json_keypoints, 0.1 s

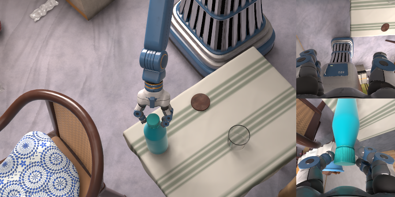R 499 -727 264, 45 -38 -81, 64 77 0, 47, tips 0 -34 116, 15 35 117, -15 35 117. L 439 -88 470, 0 0 -100, 0 -100 0, 115, tips 0 72 116, 15 -71 117, -15 -71 117. Camera 988 -956 1585, -39 18 -91, 56 82 -8
{"right": {"points": [444.6, -681.9, 360.8, 477.0, -752.5, 263.5, 520.0, -701.4, 263.7], "thumb": [0.0, -34.4, 115.6], "index": [15.3, 34.9, 117.1], "middle": [-15.3, 34.9, 117.1]}, "left": {"points": [439.0, -87.7, 589.8, 439.0, -155.0, 469.8, 438.9, -20.4, 469.8], "thumb": [0.0, 72.0, 115.6], "index": [15.2, -70.7, 117.3], "middle": [-15.2, -70.7, 117.3]}}

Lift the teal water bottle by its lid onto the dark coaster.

{"right": {"points": [444.7, -681.5, 360.9, 477.8, -751.5, 263.6, 519.6, -701.7, 263.8], "thumb": [0.0, -35.1, 115.4], "index": [15.3, 31.5, 117.1], "middle": [-15.3, 31.5, 117.1]}, "left": {"points": [438.9, -87.6, 589.8, 438.9, -154.9, 469.8, 438.9, -20.3, 469.8]}}
